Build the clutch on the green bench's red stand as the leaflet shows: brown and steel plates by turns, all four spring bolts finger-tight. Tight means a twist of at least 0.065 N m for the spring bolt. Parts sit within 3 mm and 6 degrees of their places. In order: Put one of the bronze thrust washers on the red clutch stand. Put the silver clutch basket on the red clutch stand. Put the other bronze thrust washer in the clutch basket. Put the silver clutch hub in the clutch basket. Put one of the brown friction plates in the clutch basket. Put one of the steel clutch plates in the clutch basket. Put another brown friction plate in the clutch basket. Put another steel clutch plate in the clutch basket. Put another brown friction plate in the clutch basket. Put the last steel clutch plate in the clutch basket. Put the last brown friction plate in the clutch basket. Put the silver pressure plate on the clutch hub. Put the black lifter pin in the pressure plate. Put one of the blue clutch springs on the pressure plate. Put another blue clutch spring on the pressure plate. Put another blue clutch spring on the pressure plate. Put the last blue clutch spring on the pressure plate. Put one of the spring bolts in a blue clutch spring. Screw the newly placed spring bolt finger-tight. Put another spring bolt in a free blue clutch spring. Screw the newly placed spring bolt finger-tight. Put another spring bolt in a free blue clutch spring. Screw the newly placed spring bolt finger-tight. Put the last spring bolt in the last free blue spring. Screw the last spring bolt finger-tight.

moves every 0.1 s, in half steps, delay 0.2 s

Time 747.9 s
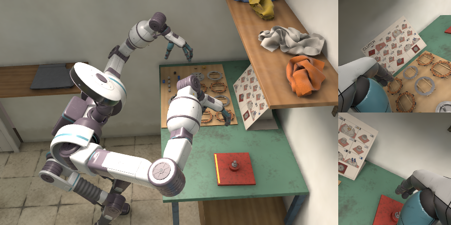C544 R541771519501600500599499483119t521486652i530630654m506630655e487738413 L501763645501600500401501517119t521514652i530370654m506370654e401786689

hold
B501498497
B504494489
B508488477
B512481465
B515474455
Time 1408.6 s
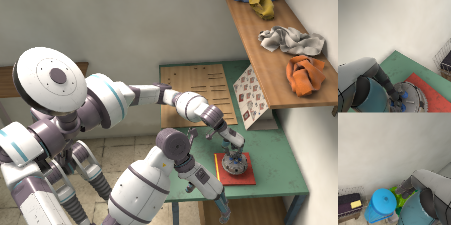C544 R520721378501600500575499434119t521486652i530630654m506630655e425723328 L565803489500600499403501523004t521460653i525425655m509445587e475784586

hold
Lt498489497
Lt498489497i503512496
Lt498488497i504512496
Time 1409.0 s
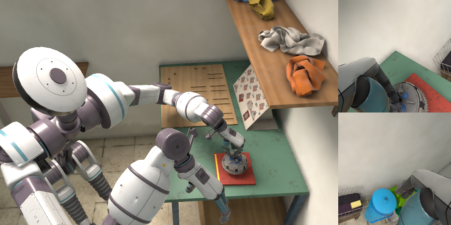C544 R520721378501600500575499434119t521486652i530630654m506630655e425723328 L565803489501600499403501523000t521456653i524430655m509445587e475784586

Lt498487497
Lt499487498i504513497
Lt499486498
Li501513497
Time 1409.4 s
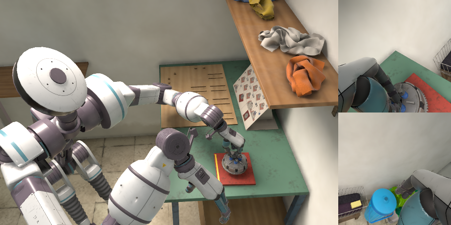C544 R520721378501600500575499434119t521486652i530630654m506630655e425723328 L565803489501600499403501523000t518455653i528431655m509445587e475784586

Lt496497499i502503499
Lt495500499i503501499
Lt495502499i505499499
Lt497503500i502498500
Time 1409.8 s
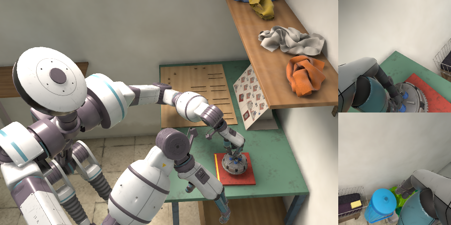C544 R520721378501600500575499434119t521486652i530630654m506630655e425723328 L565803489501600499403501523000t513451653i532434656m509445587e475784586

Lt503507500i498494500
Lt509508500i492493500
Lt513507500i489493500
Lt510503500i491497500
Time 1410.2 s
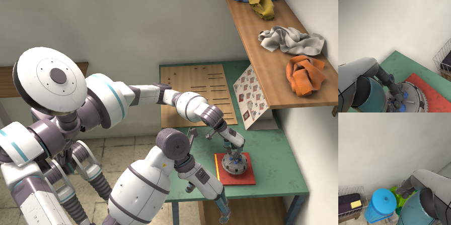C544 R520721378501600500575499434119t521486652i530630654m506630655e425723328 L565803489500600499403501523000t509454653i536432655m509445587e475784586

Lt506496499i496504499
Lt503489498i500511498
Lt502487497i502514497
Lt499489498
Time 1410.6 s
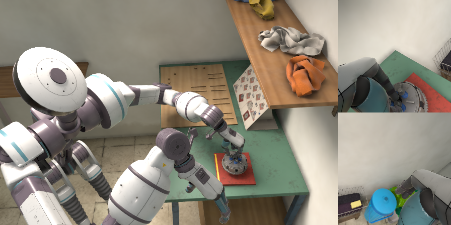C544 R520721378501600500575499434119t521486652i530630654m506630655e425723328 L565803489500600499403501523003t522459652i524427655m509445587e475784586

Li502512497
Lt498489497
Lt498488497i503512496
Lt498487497i504512496
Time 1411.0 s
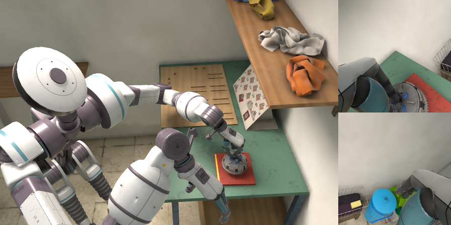C544 R520721378501600500575499434119t521486652i530630654m506630655e425723328 L565803489501600499403501523000t521456653i525430655m509445587e475784586

Lt499487497
Lt500486497i503513496
hold
Lt501487498
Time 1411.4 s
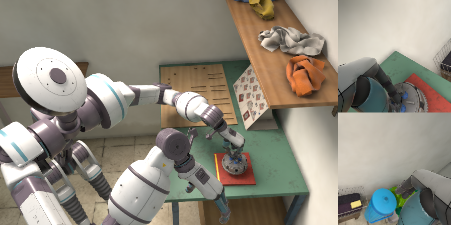C544 R520721378501600500575499434119t521486652i530630654m506630655e425723328 L565803489501600499403501523000t517454653i529432655m509445587e475784586

Lt495498500i503502500
Lt494501500i505500500
Lt495502500i505499500
Lt500505500i500496500
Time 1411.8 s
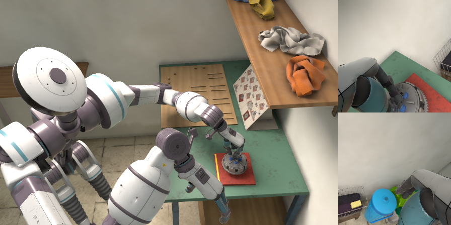C544 R520721378501600500575499434119t521486652i530630654m506630655e425723328 L565803489501600499403501523000t513451653i533434655m509445587e475784586

Lt506508500i494493500
Lt511508500i489493500
Lt511506500i489494500
L500502500t508499499i494501499
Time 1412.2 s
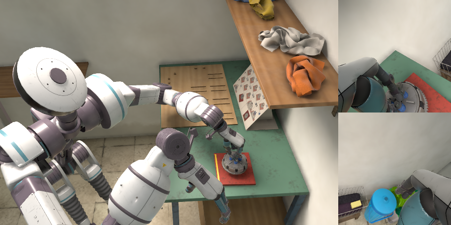C544 R520721378501600500575499434119t521486652i530630654m506630655e425723328 L565803489500600499403501523000t511455653i534431655m509445587e475784586

Lt504492498i498508498
Lt502487497i501513497
Lt499488498i502514497
hold
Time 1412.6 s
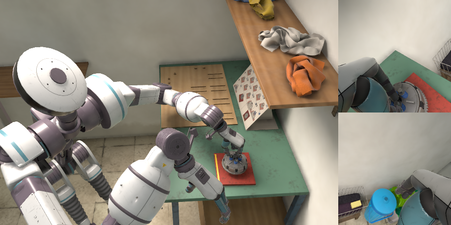C544 R520721378501600500575499434119t521486652i530630654m506630655e425723328 L565803489501600499403501523001t522458652i524427655m509445587e475784586

Lt498489497
Lt498488497i503512496
Li504512496
Lt499487497i505512496
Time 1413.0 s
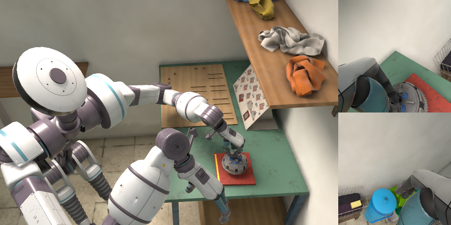C544 R520721378501600500575499434119t521486652i530630654m506630655e425723328 L565803489501600499403501523000t521456653i524430655m509445587e475784586

Lt499486497i503513496
Li502513496
Lt501487498
Lt496498500i503503500
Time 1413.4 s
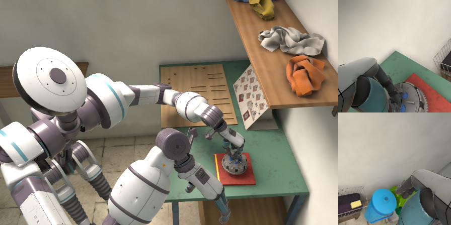C544 R520721378501600500575499434119t521486652i530630654m506630655e425723328 L564803489501600499403501523000t517453653i530432655m509445587e475784586

Lt495500500i504501500
Lt494502500i505499500
Lt498504499i502497499
Lt504506500i497494500
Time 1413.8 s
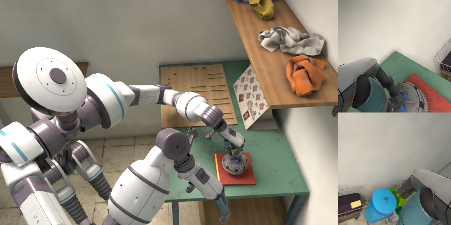C544 R520721378501600500575499434119t521486652i530630654m506630655e425723328 L565803489501600499403501523000t511451653i534434656m509445587e475784586

Lt510508500i491492500
Lt512507500i488493500
Lt509502500i491497500
Lt505495499i496506499
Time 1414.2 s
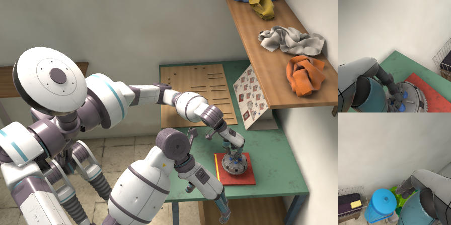C544 R520721378501600500575499434119t521486652i530630654m506630655e425723328 L564803489501600499403501523000t513457653i532430655m509445587e475784586

Lt503488498i501512498
Lt502487497i502514497
Lt499489497i502513497
Lt498489497i502512496
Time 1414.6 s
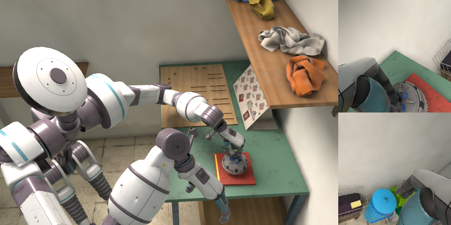C544 R520721378501600500575499434119t521486652i530630654m506630655e425723328 L565803489501600499403501523000t522457653i524428655m509445587e475784586

Lt498488497i503512496
Lt498488497i504512496
Lt498487497i504512496
Lt499486497i504513496
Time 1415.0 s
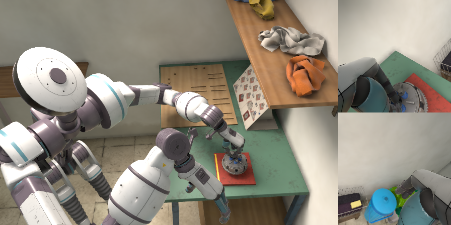C544 R520721378501600500575499434119t521486652i530630654m506630655e425723328 L565803489501600499403501523000t520456653i525431655m509445587e475784586

hold
Li501513497
Lt502487498
Lt495499500i503501500
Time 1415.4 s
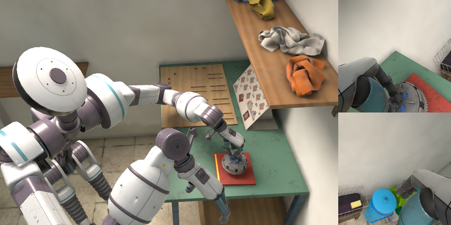C544 R520721378501600500575499434119t521486652i530630654m506630655e425723328 L564803489501600499403501523000t516453653i531433655m509445587e475784586

Lt493501500i505499499
Lt495503499i504498499
Lt501506500i499495500
Lt508508500i493493500
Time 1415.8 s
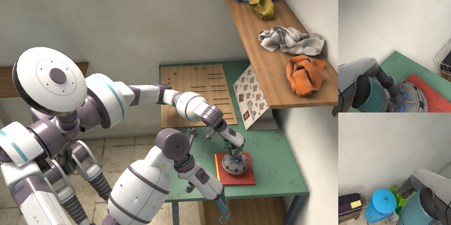C544 R520721378501600500575499434119t521486652i530630654m506630655e425723328 L564803489501600499403501523000t510451653i535434655m509445587e475784586

Lt512507500i489493500
Lt511504500i491496500
Lt507498499i495502499
Lt503491498i499510498
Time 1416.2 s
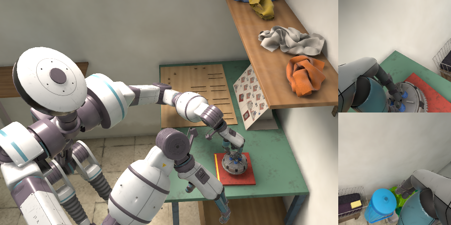C544 R520721378501600500575499434119t521486652i530630654m506630655e425723328 L564803489501600499403501523002t516459653i530427655m509445587e475784586

Lt502487497i501514497
Lt499488497i502513497
hold
Lt498489497i503512496
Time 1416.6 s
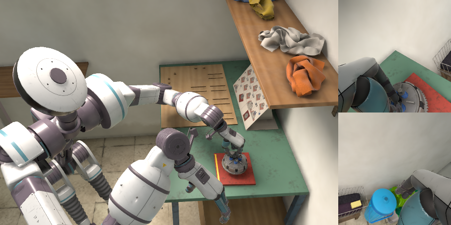C544 R520721378501600500575499434119t521486652i530630654m506630655e425723328 L565803489501600499403501523000t522456652i524430655m509445587e475784586

Lt498488497i503512496
Li503512496
Lt499487498i504513497
Lt499487498
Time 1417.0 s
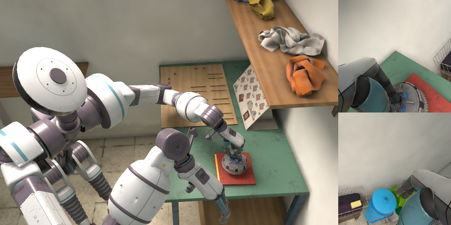C544 R520721378501600500575499434119t521486652i530630654m506630655e425723328 L565803489501600499403501523000t520455652i526431655m509445587e475784586

Lt500486498
Li500513496
Lt496498499i503503499
Lt494501499i505500499
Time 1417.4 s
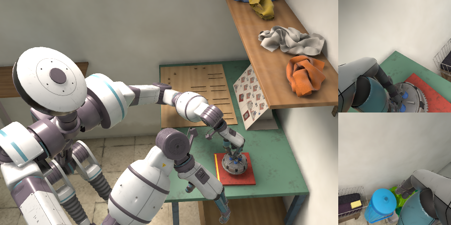C544 R520721378501600500575499434119t521486652i530630654m506630655e425723328 L564803489501600499403501523000t515452653i531433656m509445587e475784586

hold
L499504502t499505500i501496500
Lt505507500i495493500
Lt510508500i490492500
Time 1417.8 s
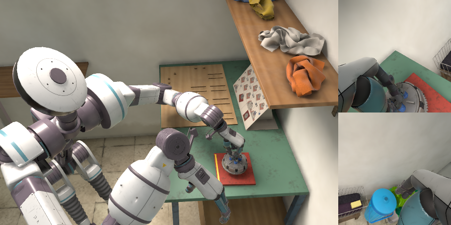C544 R520721378501600500575499434119t521486652i530630654m506630655e425723328 L564803489500600499403501523000t509452652i536434655m509445587e475784586

Lt512506500i489494500
Lt509501500i493500500
Lt505493499i498507499
Lt502487498i501513498
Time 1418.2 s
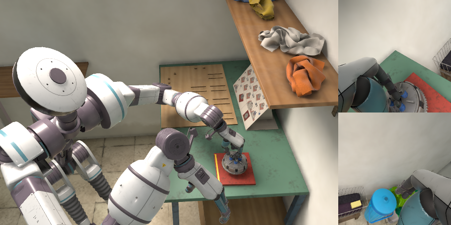C544 R520721378501600500575499434119t521486652i530630654m506630655e425723328 L564804489501600499403501523004t518460652i527426655m509445587e474784586

L500500500t499487498i502515497
hold
Lt498489497i502513496
Li503512496
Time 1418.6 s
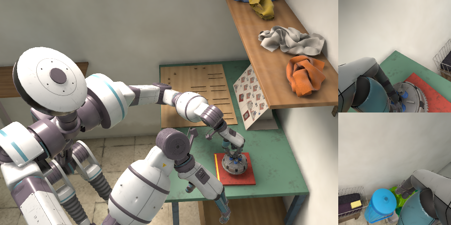C544 R520721378501600500575499434119t521486652i530630654m506630655e425723328 L565803489501600499403501523000t522456653i524429656m509445587e474784586

Lt498488497i504512496
Lt498487497i504512496
Lt499486497i504513496
Lt500486497
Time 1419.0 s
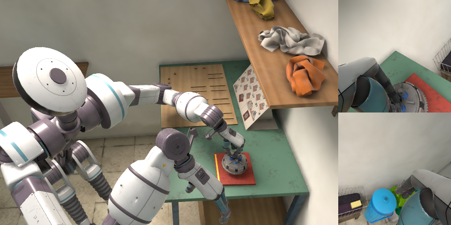C544 R520721378501600500575499434119t521486652i530630654m506630655e425723328 L565803489501600499403501523000t519455653i526431656m509445587e475784586

Li501513496
Lt496498500i502503500
Lt494500500i503501500
Lt494501499i505500499
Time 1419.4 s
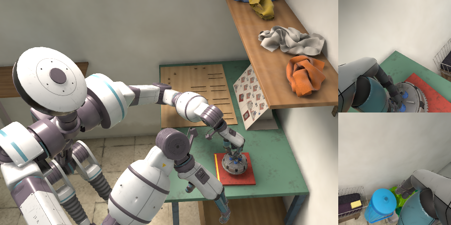C544 R520721378501600500575499434119t521486652i530630654m506630655e425723328 L564803489501600499403501523000t515452653i532433656m509445587e474784586

Lt497503500i503498499
Lt503506500i498495500
Lt509508500i492493500
Lt512507500i488493500
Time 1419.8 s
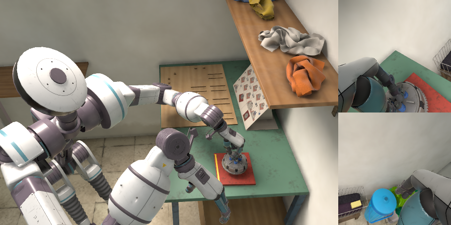C544 R520721378501600500575499434119t521486652i530630654m506630655e425723328 L565804489501600499403501523000t509452653i537433655m509445587e474784586

Lt510503500i491496500
Lt506496499i495504499
Lt503489498i500511498
Lt502487497i502514497
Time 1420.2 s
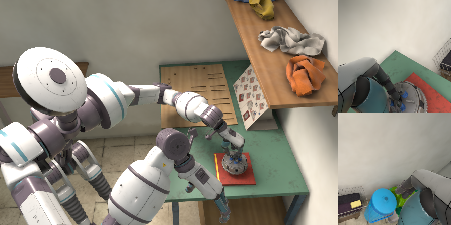C544 R520721378501600500575499434119t521486652i530630654m506630655e425723328 L564804489501600499403501523004t520460653i525426655m509445587e474784586

Lt499489498i502513497
Lt498489497
Lt498489497i503512496
Lt498488497i504512496
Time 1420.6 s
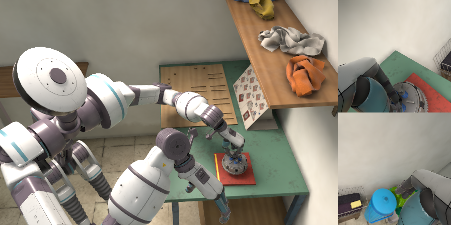C544 R520721378501600500575499434119t521486652i530630654m506630655e425723328 L565803489501600499403501523000t522456653i524430655m509445587e474784586

Lt498487497i504513496
Lt499487497i503513496
Lt499487497i502513496
Lt500487497
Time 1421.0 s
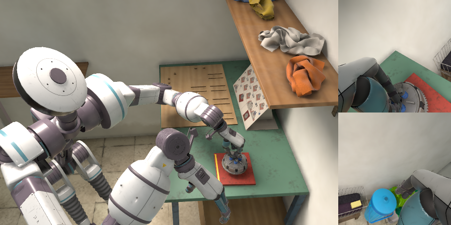C544 R520721378501600500575499434119t521486652i530630654m506630655e425723328 L565803489501600499403501523000t518454653i529431655m509445587e474784586

Li500513496
Lt496499500i503502500
Lt494501500i505500500
Lt495502500i505499499
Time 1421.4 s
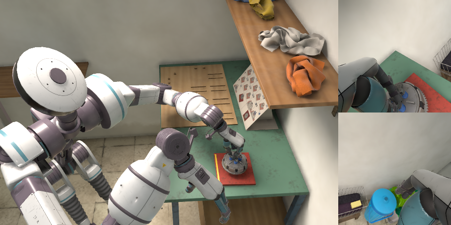C544 R520721378501600500575499434119t521486652i530630654m506630655e425723328 L565803489501600499403501523000t514451653i532433655m509445587e474784586

L500504500t499505500i500496499
Lt506507500i494493500
Lt511508500i489493500
Lt512506500i490494501
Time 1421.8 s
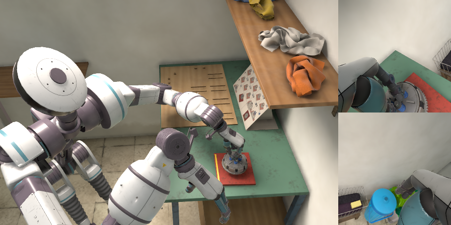C544 R520721378501600500575499434119t521486652i530630654m506630655e425723328 L564804489500600499403501523000t509453653i536433655m509445587e474784586

Lt508500500i494501500
Lt504492498i498508498
Lt502486497i501514497
Lt499487497i502514497
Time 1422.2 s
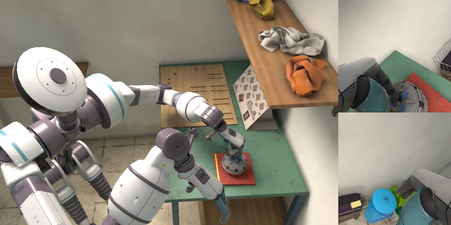C544 R520721378501600500575499434119t521486652i530630654m506630655e425723328 L565804489500600499403501523005t521460653i525426655m509445587e474784586

Li502512497
Lt498489497
Lt498488497i503512496
Lt498487497i504512496
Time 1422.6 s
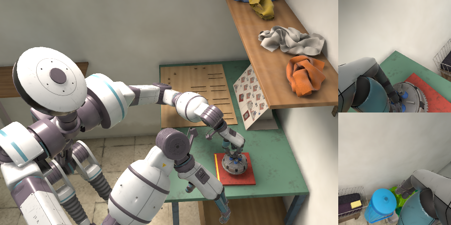C544 R520721378501600500575499434119t521486652i530630654m506630655e425723328 L565803489501600499403501523000t521456653i524430655m509445587e475784586

Li504512496
Lt499486497i503513496
Li502513496
Lt501487498
